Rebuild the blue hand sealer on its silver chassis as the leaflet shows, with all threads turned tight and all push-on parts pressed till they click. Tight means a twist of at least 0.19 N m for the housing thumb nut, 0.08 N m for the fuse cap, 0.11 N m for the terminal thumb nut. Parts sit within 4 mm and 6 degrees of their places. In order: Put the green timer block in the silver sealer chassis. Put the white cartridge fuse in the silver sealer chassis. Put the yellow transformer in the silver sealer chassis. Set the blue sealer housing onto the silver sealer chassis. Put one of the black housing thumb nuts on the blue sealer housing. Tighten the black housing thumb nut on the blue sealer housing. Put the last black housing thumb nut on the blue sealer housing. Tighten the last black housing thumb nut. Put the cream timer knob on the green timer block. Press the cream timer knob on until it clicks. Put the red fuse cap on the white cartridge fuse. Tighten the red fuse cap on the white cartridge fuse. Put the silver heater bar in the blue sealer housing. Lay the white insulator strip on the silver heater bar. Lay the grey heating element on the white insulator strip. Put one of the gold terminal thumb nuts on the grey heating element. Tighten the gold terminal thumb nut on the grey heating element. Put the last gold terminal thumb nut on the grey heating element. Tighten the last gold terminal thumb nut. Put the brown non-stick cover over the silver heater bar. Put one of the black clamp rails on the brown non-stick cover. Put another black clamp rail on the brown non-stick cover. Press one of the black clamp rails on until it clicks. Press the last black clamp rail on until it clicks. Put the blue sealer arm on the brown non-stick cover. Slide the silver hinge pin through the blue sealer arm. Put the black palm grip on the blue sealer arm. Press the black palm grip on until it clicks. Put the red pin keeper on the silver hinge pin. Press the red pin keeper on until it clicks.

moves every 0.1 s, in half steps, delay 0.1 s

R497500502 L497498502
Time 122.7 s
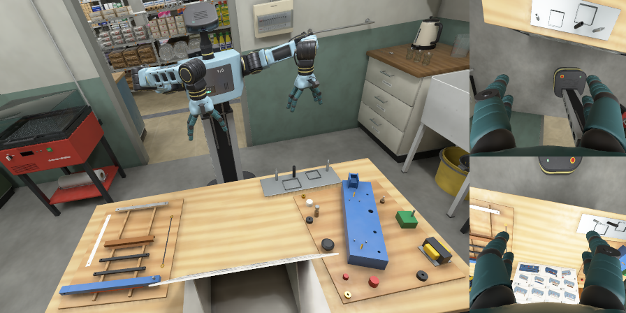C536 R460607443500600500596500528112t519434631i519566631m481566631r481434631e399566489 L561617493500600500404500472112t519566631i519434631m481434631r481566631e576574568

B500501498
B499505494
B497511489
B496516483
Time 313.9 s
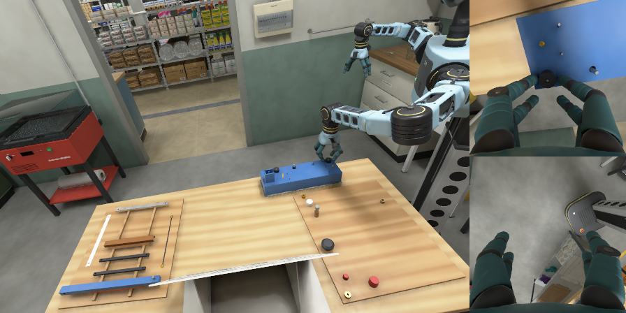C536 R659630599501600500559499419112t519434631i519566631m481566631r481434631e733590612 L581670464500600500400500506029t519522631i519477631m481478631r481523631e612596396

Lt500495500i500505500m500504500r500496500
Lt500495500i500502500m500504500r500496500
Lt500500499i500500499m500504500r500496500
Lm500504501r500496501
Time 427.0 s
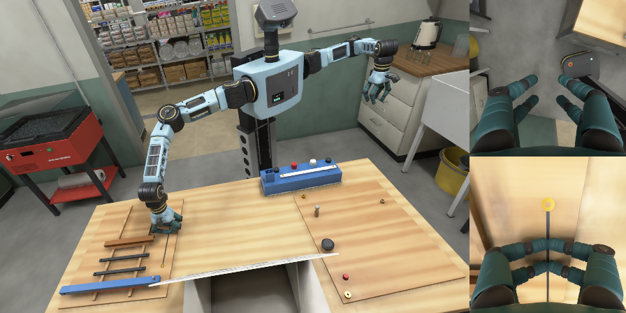C536 R409690397499600500600501507000t519495609i519507609m481506609r481494609e422601463 L646632512500600500407500464030t519523631i519477631m481478631r481522631e643591587

hold
hold
R500496503
R500490503
R500480503
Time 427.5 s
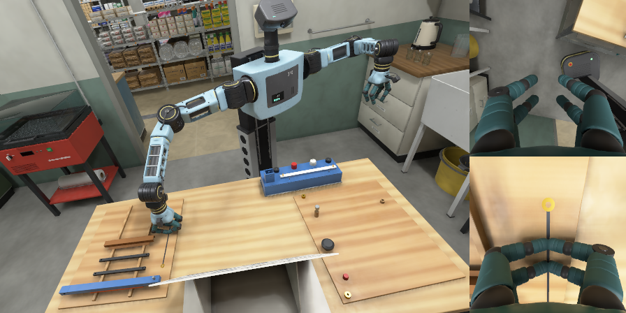C536 R409690397499600500600501507000t519495609i519506608m481506608r481495608e422601463 L646631512500600500407500464030t519523631i519477631m481478631r481522631e643591587

R502466503
R510450503500498500500
R517436502500494500500
R528422504500490500500e490488530
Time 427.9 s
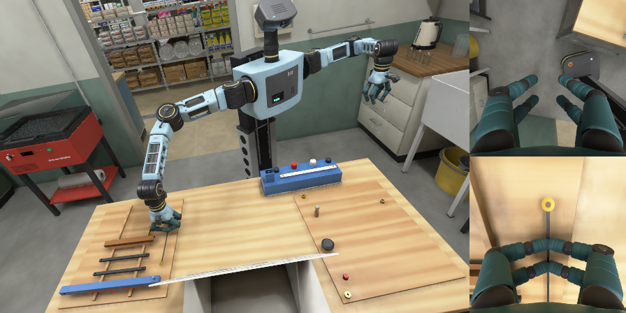C536 R409686397499600500600501507000t519495609i519506609m481506608r481495608e421599465 L646631512500600500407500464030t519523631i519477631m481478631r481522631e643591587

R538412504500488500500e491488537
R549404505500484500500
R558400507500482500500
R563398507502480499500
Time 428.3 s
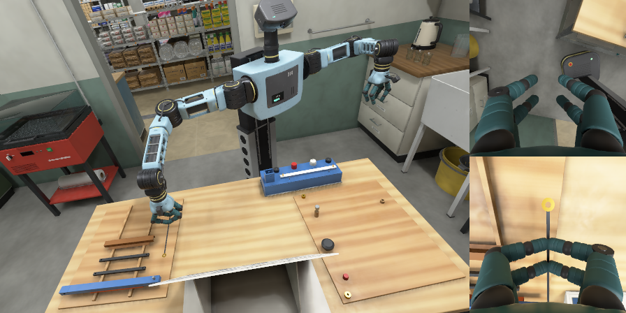C536 R414674397499600500599501513000t519495609i519506609m481506608r481495608e420597471 L646631512500600500407500464030t519523631i519477631m481478631r481522631e643592587

R568398507502478499500
R572404506502476499500e499492508
R578414507502474499500e500498503
R586430508502472499500
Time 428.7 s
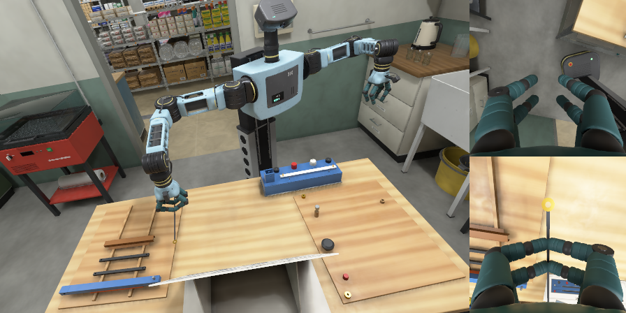C536 R424658398499600500597501524000t519495609i519506609m481506608r481495608e419595474 L646631512500600500407500464030t519523631i519477631m481478631r481522631e643592587

R594446509502470499500
R604466512502466499500
R612480516500464497500
R617492519500462497500e506502478
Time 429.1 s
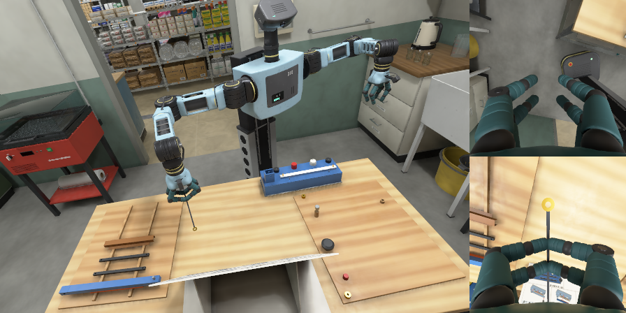C536 R438649399499600500592501539000t519495609i519506609m481506608r481495608e419594473 L646631512500600500407500464030t519523631i519477631m481478631r481522631e643591587

R621496524500460497500e507504472
R622498526499460498500e507504467
R622498528500460500500e511502462
R621498531502460499500e513500455
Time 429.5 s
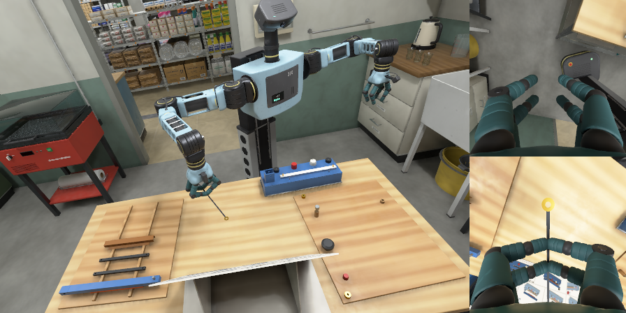C536 R456648402499600500582501557000t519495609i519506609m481506608r481495608e420594469 L646631512500600500407500464030t519523631i519477631m481478631r481522631e643591587

R621500534502458499500e517500450
R621500537500458497500e519500446
R620500540500460497500
R618498544500460497500
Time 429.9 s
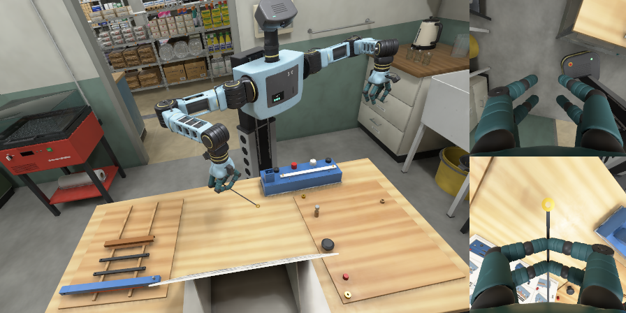C536 R475648407499600499568501574000t519495609i519506609m481506608r481495608e422594462 L646631512500600500407500464030t519523631i519477631m481478631r481522631e643591587

R615498546500460497500
R615498549500460497500
R613500550502460499500
R613500553502460499500
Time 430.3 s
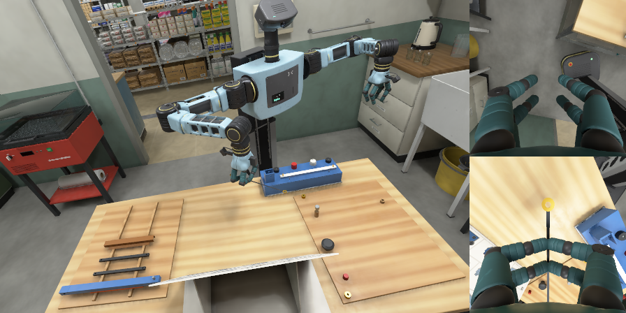C536 R493647413499600499551501586000t519495609i519506609m481506608r481495608e427594452 L646631512500600500407500464030t519523631i519477631m481478631r481522631e643591587

R611500554502460499500
R609500558500460497500
R605504559500460497500
R599512561500462497500
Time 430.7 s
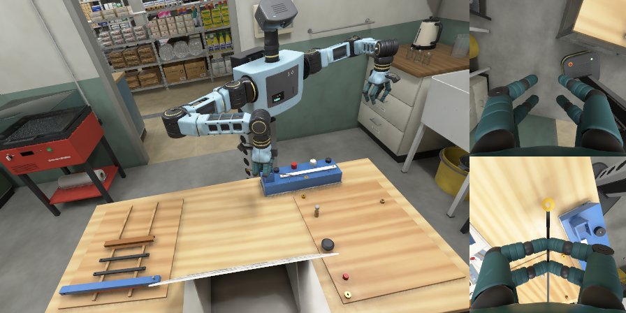C536 R511648421499600500531501595000t519495609i519506609m481506608r481495608e436594439 L646632512500600500407500464030t519523631i519477631m481478631r481522631e643591587

R592520558500464497500e582502433
R584532555500468497500e582502443
R575542549500472497500
R567554545502474499500
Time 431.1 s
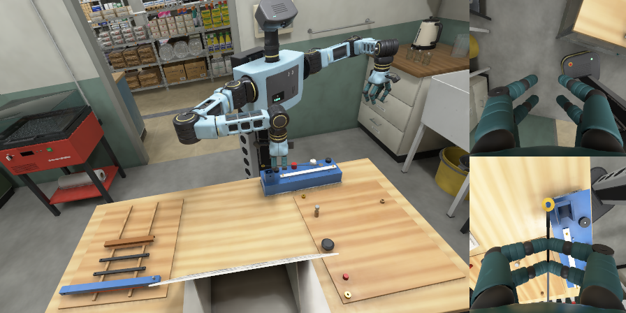C536 R526650430500600499512501599000t519495609i519506609m481506608r481495608e449594429 L646631512500600500407500464030t519523631i519477631m481478631r481522631e643591587

R561560541502476499500
R559564541502478499500
R555564536499478498500
R548558534499482498500
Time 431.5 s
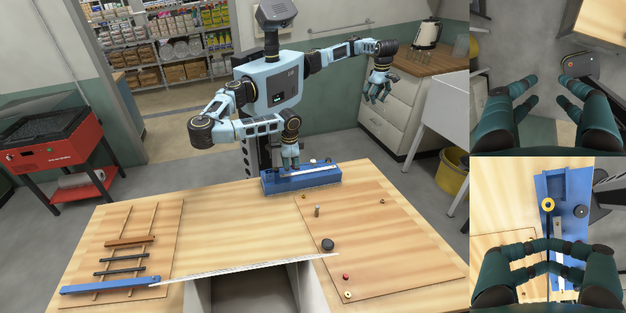C536 R536659437500600500498500600000t519495609i519506609m481506608r481495608e461597422 L646632512500600500407500464030t519523631i519477631m481478631r481522631e643591587

R539550528499484498500
R528538521500488497500
R519526516500492497500
R512514509
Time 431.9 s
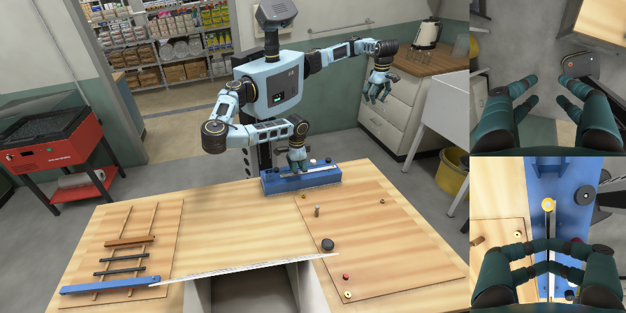C536 R543667441500600500489500599000t519495609i519506609m481506608r481495608e470601420 L646632512500600500407500464030t519523631i519477631m481478631r481522631e643591587

hold
hold
hold
hold
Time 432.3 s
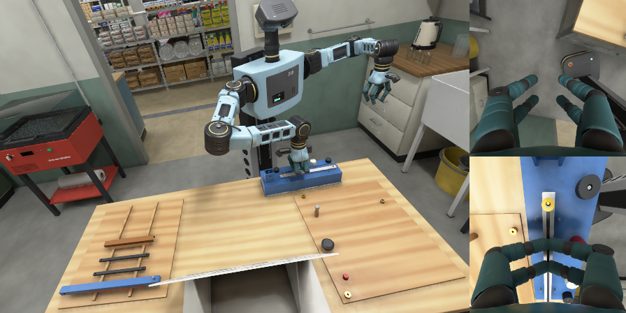C536 R545669442501600500487500599000t519495609i519506609m481506608r481495608e472602419 L646632512500600500407500464030t519523631i519477631m481478631r481522631e643591587

hold
hold
R496500501
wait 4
R497500500
R497502500
R497506500500500503500
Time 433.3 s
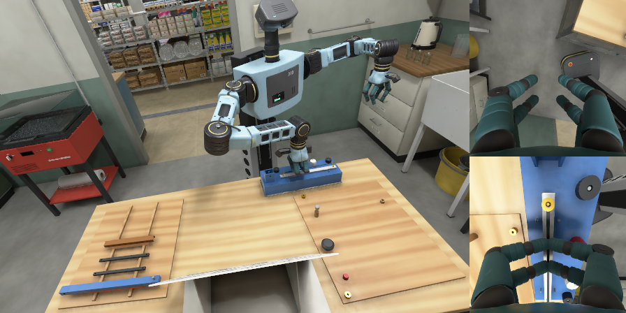C536 R544669442501600500487500599000t519495609i519506609m481506608r481495608e472602420 L646632512500600500407500464030t519523631i519477631m481478631r481522631e643591587

R498510501
R498514501
R498516501
R498514501
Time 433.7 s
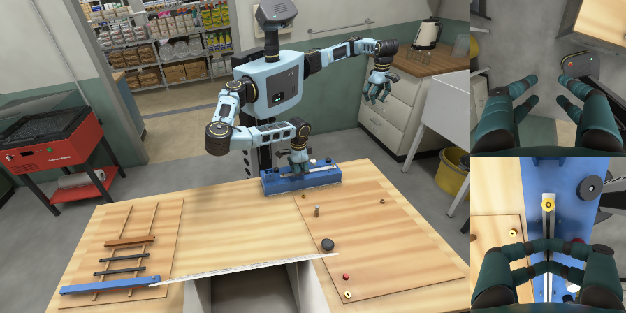C536 R544671442499600500487500599000t519495609i519506609m481506608r481495608e473603419 L646632512500600500407500464030t519523631i519477631m481478631r481522631e643591587

R498510501
R498506501
hold
hold
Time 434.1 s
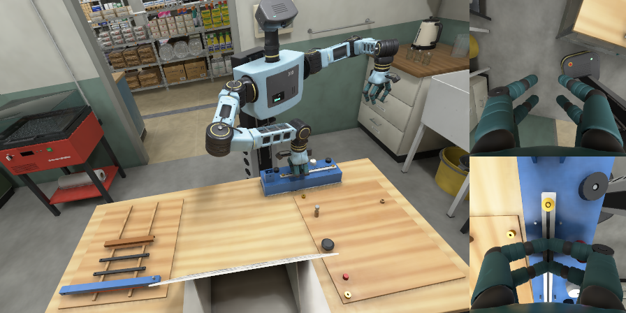C536 R544673442499600500487500599000t519495609i519506609m481506608r481495608e473603419 L646632512500600500407500464030t519523631i519477631m481478631r481522631e643591587

hold
Rt500505496i500492494m500492494r500507494
R497500500t500501499i500497498m500497499r500502499
Rt500493500i500506500m500507500r500493500
Rt500491500i500508500m500508500r500491500
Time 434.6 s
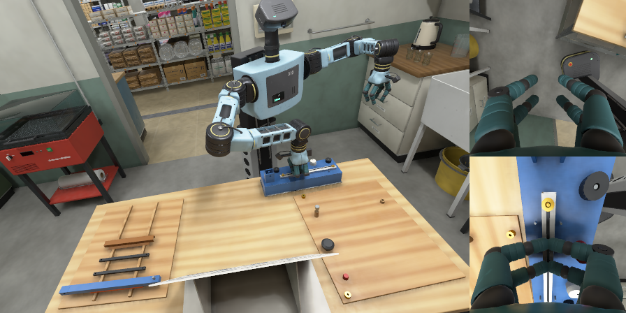C536 R544673442499600500487500599000t519494609i519506609m481506609r481494609e473603419 L646632512500600500407500464030t519523631i519477631m481478631r481522631e643591587

R498496501t500492500m500507500r500492500
R498490501
R498476501
R498464501
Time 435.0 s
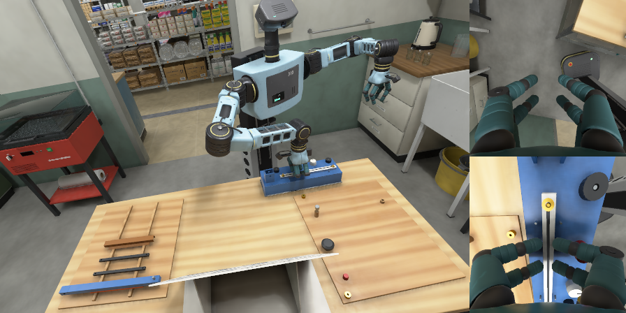C536 R544672442499600500487500599012t519486609i519514609m481514609r481486609e473603419 L646632512500600500407500464030t519523631i519477631m481478631r481522631e643591587

R498446501
R498434501m500501500
R498426501e498464497
R498428501e499468498
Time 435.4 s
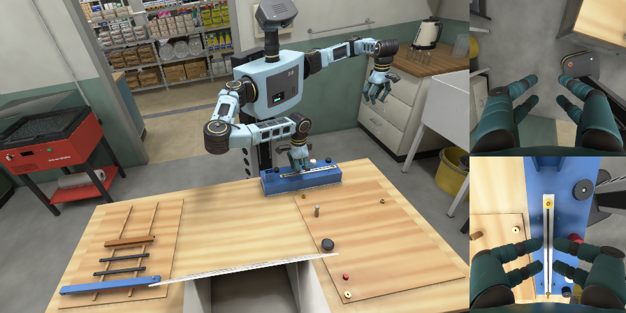C536 R544664442500600500487500599013t519485609i519514609m481514609r481485609e472601419 L646632512500600500407500464030t519523631i519477631m481478631r481522631e643591587

R498440501e499474498
R498454501e499480498
R497474500
hold
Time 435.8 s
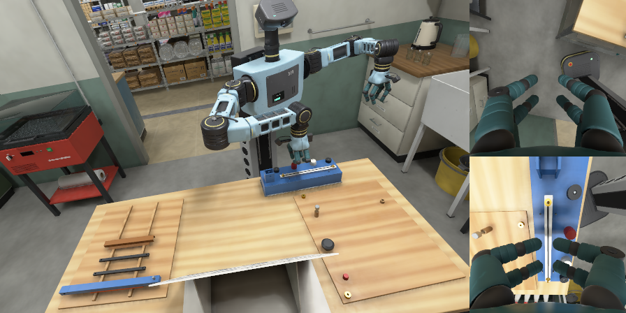C536 R544655442500600500487500599013t519485609i519514609m481515609r481485609e472596419 L646632512500600500407500464030t519523631i519477631m481478631r481522631e643591587

hold
hold
hold
B500500499
B500500494
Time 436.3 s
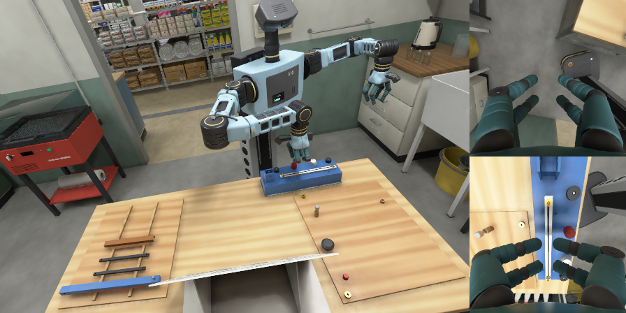C536 R544654442499600500487500599013t519485609i519514609m481515609r481485609e472595419 L646632512500600500407500464030t519523631i519477631m481478631r481522631e643592587

B500501487
B499501480
B499501473
B499502466
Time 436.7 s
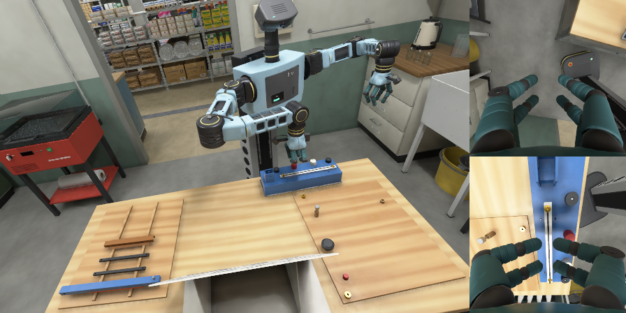C536 R541654442499600500491500600013t519485609i519514609m481515609r481485609e468595421 L645632508500600500405500468030t519523631i519477631m481478631r481522631e645592584

B499502459
B499503453
B499503447
B499503441
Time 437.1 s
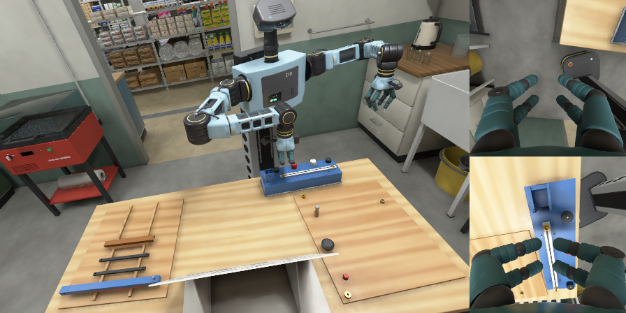C536 R530654441499600500503500600013t519485609i519514609m481515609r481485609e456595429 L641632494500600500402500480030t519523631i519477631m481478631r481522631e650592571

B499503436
B498503431
B498504427
B498504423
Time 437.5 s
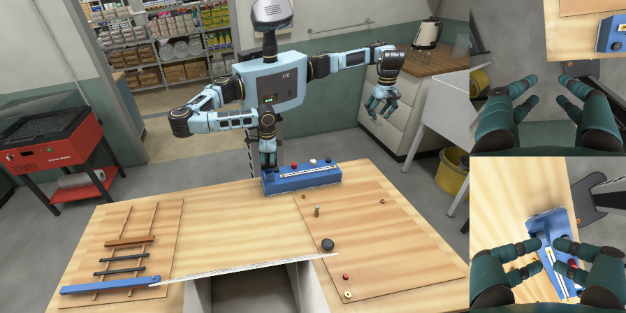C536 R513654443499600500522500598013t519485609i519514609m481515609r481485609e439595444 L632632474500600500400500499030t519523631i519477631m481478631r481522631e655592549

B498504419
B498504416
B498505414
B498505412
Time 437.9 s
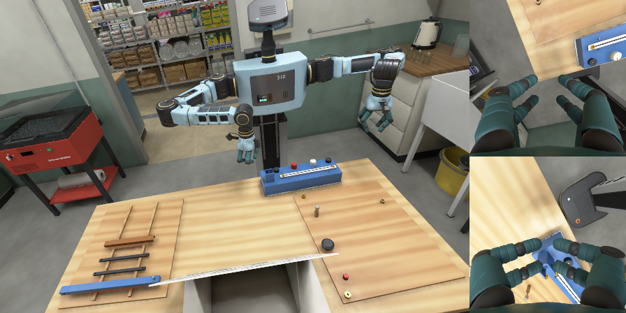C536 R493654450499600500544500590013t519485609i519514609m481515609r481485609e421595467 L616632452500600500402500522030t519523631i519477631m481478631r481522631e656592520

B498504411
B499504411
B498505411
B498505411
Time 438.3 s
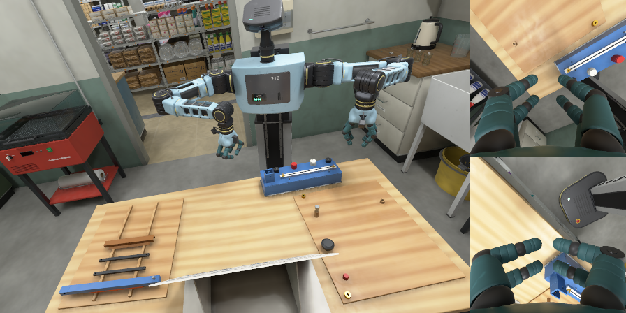C536 R473654462500600500565500576013t519485609i519514609m481515609r481485609e409595497 L593632433500600500411500546030t519523631i519477631m481478631r481522631e649592489

B498505412
B498504413
B498504416
B498504419
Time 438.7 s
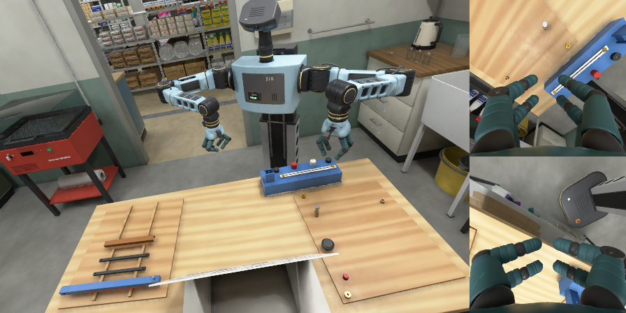C536 R458654479500600501582500557013t519485609i519514609m481515609r481485609e404595529 L567632421500600500425500566030t519523631i519477631m481478631r481522631e634592461

B498504422
B498504426
R502498503 B499504431
B499504435
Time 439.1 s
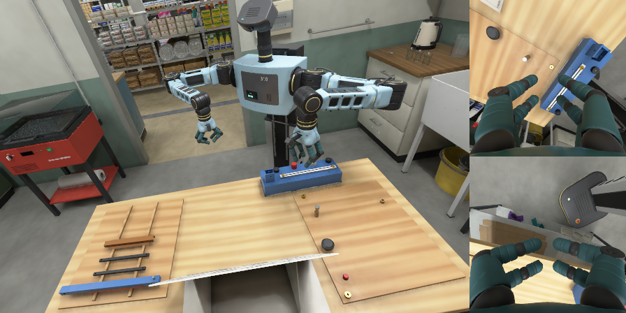C536 R448654496500600501593500538013t519485609i519514609m481515609r481485609e407595558 L542632416500600500442500581030t519523631i519477631m481478631r481522631e616592440

B499503440
B499503446
B499502452
B499502458
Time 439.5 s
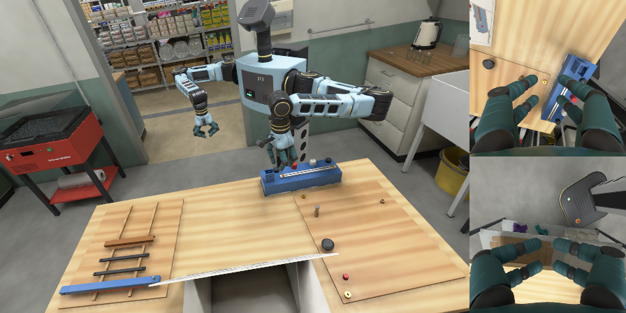C536 R443654510500600501598500522013t519485609i519514609m481515609r481485609e413595578 L522632415500600500456500590030t519523631i519477631m481478631r481522631e599592426

B499502465
B499502472
B499501479
B500500486
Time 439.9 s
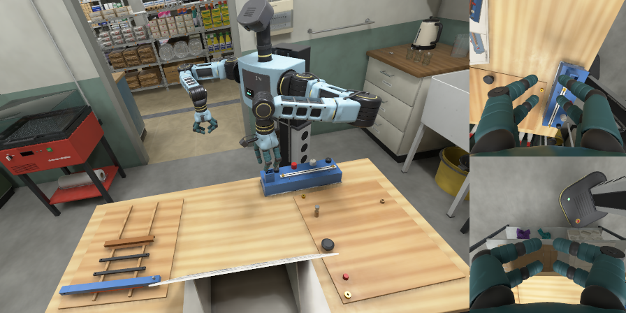C536 R442654519500600501599500512013t519485609i519514609m481515609r481485609e419595591 L511632417500600500465500594030t519523631i519477631m481478631r481522631e587592420

B500500493
hold
hold
hold
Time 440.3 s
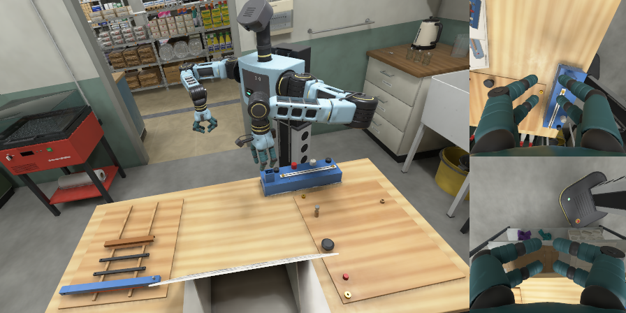C536 R441654521500600501599500511013t519485609i519514609m481515609r481485609e420595594 L509632417500600500467500594030t519523631i519477631m481478631r481522631e584592418

R499490506 L507500500500494500500t500499500i500501500m500501500r500499500
R494480512 L512504496500488500500
R486460521 L526508491500474497500
R479440528 L536514485502462496500
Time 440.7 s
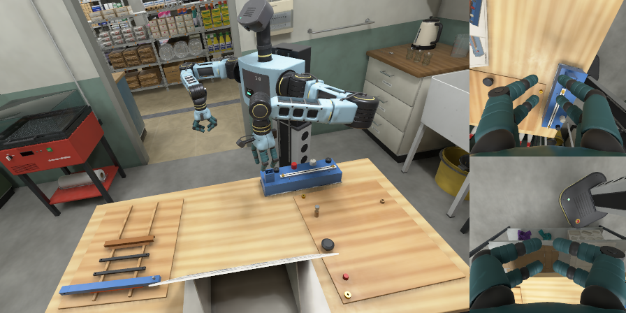C536 R441652521500600501599500511013t519485609i519514609m481515609r481485609e420595594 L510632417500600500463500593028t519522631i519478631m481478631r481522631e585592419

R470418540 L552518479504448495500
R461404552 L563524470504436495500
R451402565500502500500 L572526466504426492500
R444410575 L578528464504420492500
